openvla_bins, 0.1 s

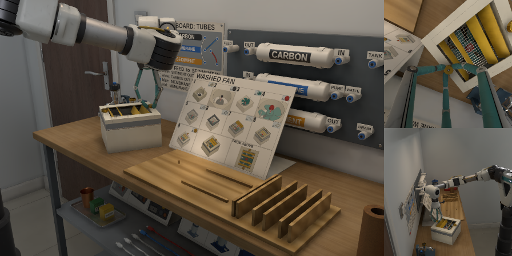R -156 -88 1432, 1 95 32, -68 -23 70, 17, tips 0 -14 198, 14 9 199, -15 0 198. Base. Camera 513, -1 -95 -32

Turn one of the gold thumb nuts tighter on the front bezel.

128 128 128 128 128 128 37 128 125 130 132 129 131 125 130 130 128 128 128
